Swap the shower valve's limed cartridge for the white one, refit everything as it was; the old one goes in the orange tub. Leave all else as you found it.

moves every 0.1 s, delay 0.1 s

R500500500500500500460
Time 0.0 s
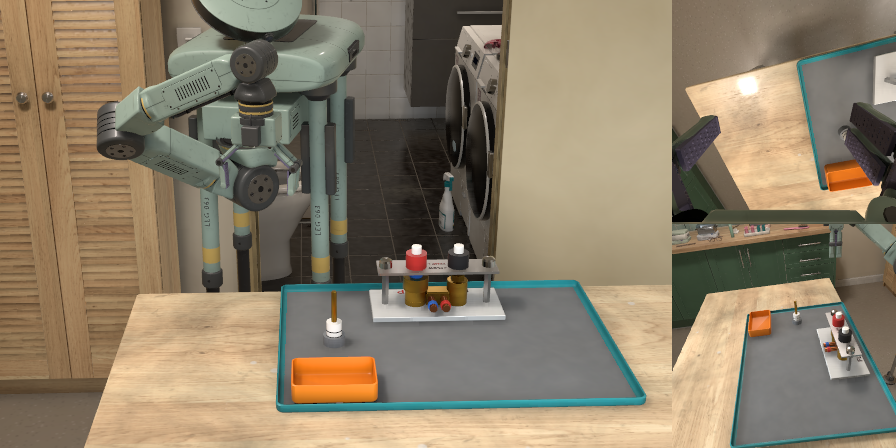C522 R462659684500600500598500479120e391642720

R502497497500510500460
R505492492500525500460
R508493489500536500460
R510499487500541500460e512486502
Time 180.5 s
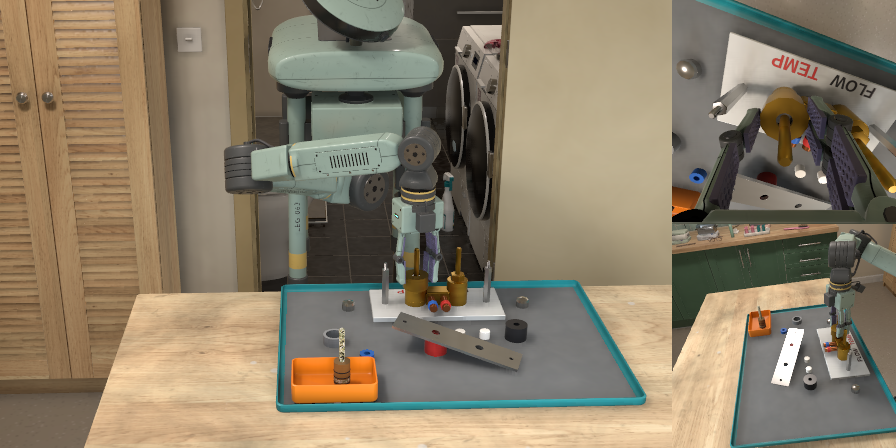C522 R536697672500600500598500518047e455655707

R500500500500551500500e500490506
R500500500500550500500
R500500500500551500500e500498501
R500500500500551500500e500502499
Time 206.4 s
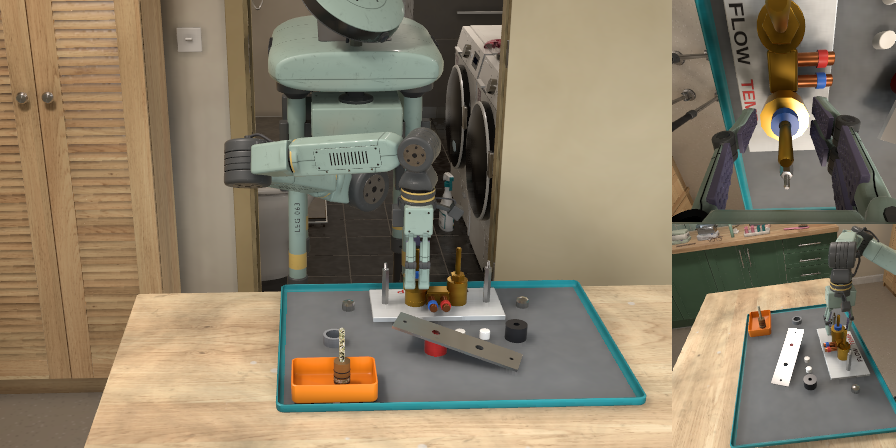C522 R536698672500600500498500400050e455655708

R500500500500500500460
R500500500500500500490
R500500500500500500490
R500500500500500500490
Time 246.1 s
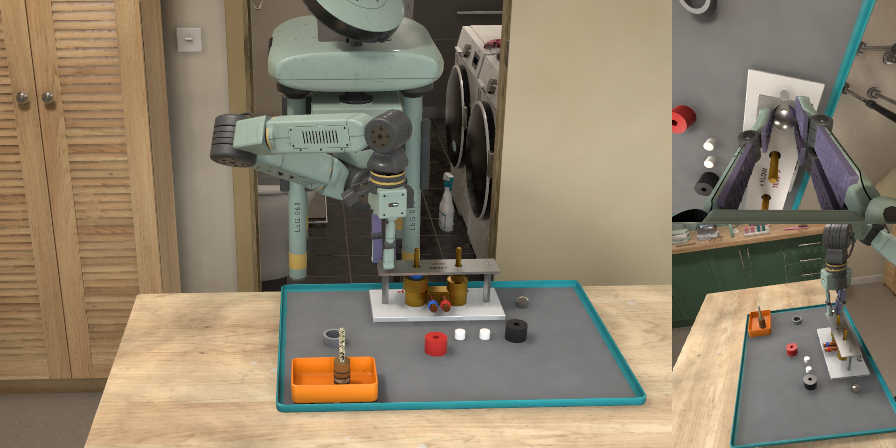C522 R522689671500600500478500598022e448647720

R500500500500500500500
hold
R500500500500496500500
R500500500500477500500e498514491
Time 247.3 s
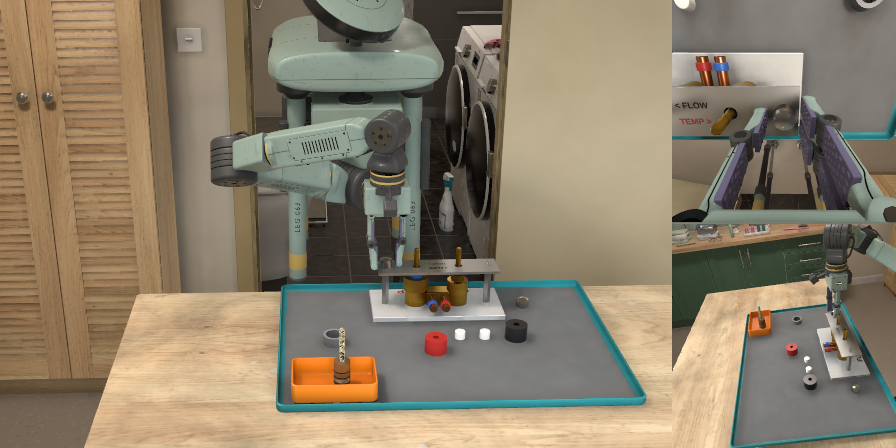C522 R522689672500600500401500487033e447656714

R499500500500446500500e500500500
R499500500499446500500e500500500
R500500500499446500500e500496503
R500500500500446500500e500498501
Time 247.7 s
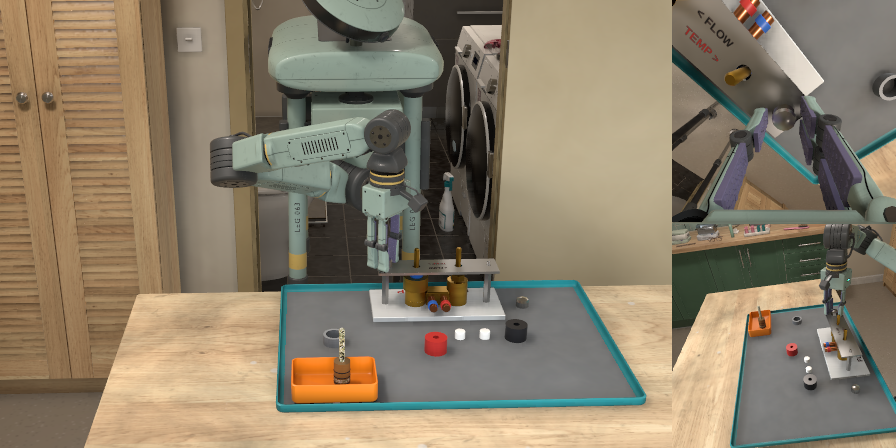C522 R522689672500600499452500412033e447656715

R500500500500446500500e500501499
R500500499500446500500e500499500
R500500500500446500500e500502499
R500500500500446500500e500500500
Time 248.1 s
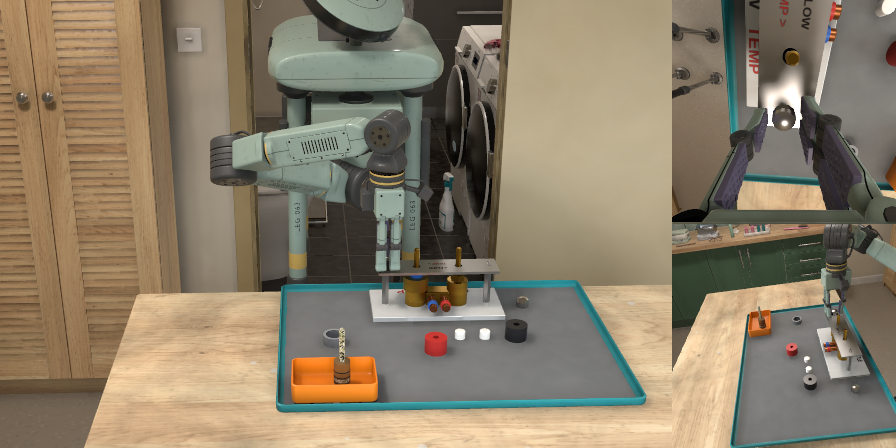C522 R522689672500600500532500405033e447656714

R500500500500445500500e500502499
R500500500500446501500e500501499
R500500500500446500500e500498501
R500500500500447500500e500502499
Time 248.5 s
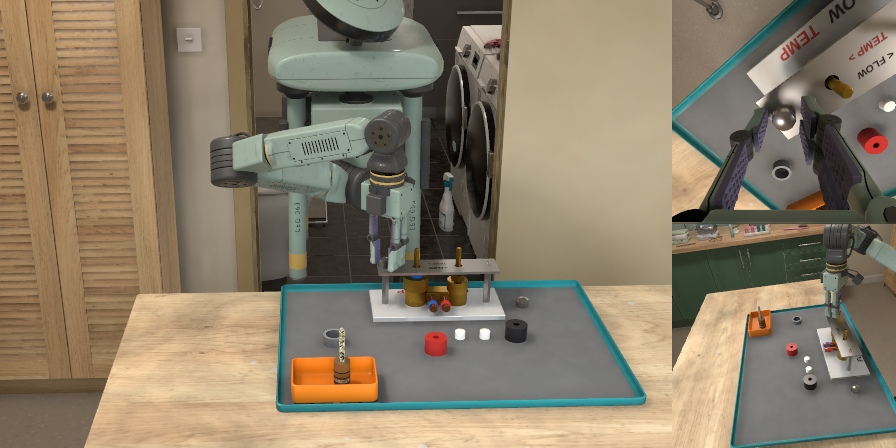C522 R522689672500600500592500460033e447656714

R500500499500446500500e500500500
R500500499500445500500e500500500
R500500500500450500500e500499501
R500500500500468500500
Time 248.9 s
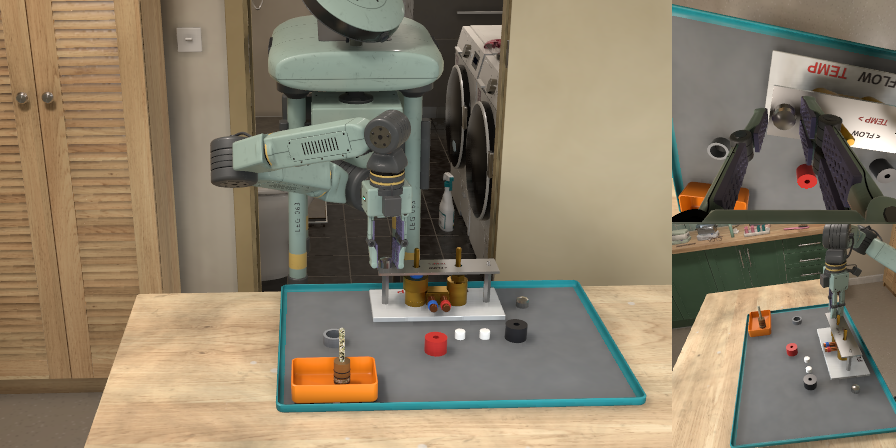C522 R522689671500600500595500530033e447656714

R500500500500489500500
hold
R500500500500500500466
hold
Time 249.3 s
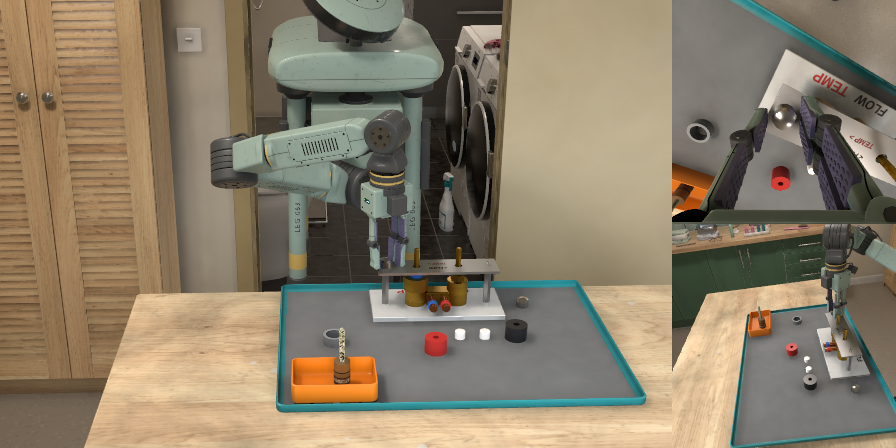C522 R522689671500600500588500548033e447657714

hold
hold
hold
hold
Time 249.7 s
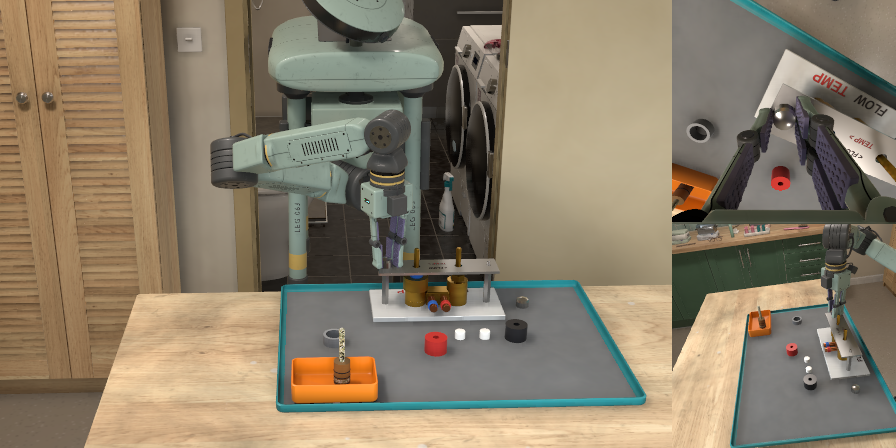C522 R522689671500600500588500547023e447657714

hold
hold
R500500500499504500500
R500500500499523500500
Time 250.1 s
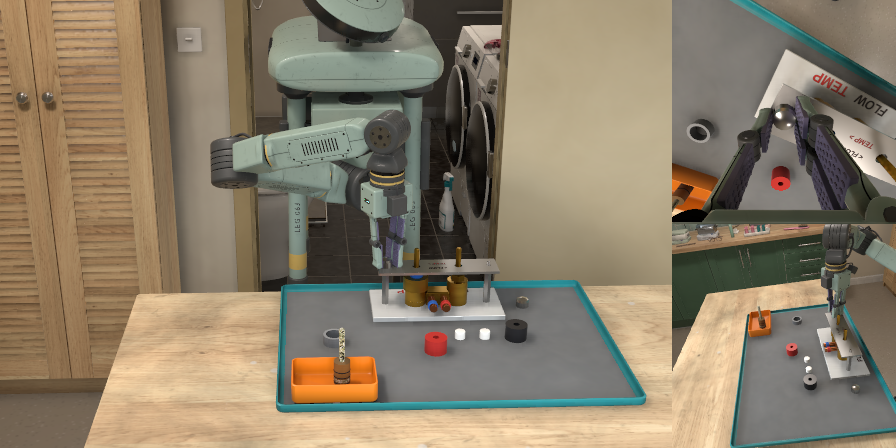C522 R522689671500600500589500545022e447657714

R500500500500544500500e500477514
R500500500500553500500
R500500500500553500500e501487508
R500500500500553500500e501494503
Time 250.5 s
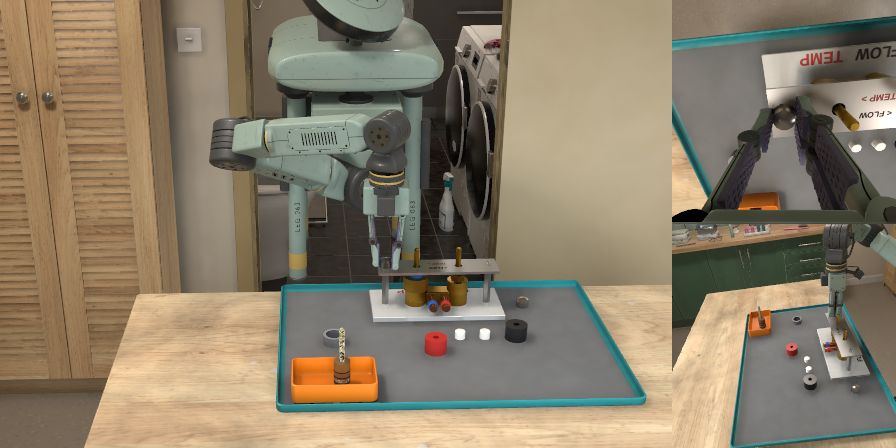C522 R522689671500600500599500483022e447649719

R500500500500554500500e501496502
R500500501500555500500e501502498
R500500500500555500500e500500500
R500500500500554500500e500498501
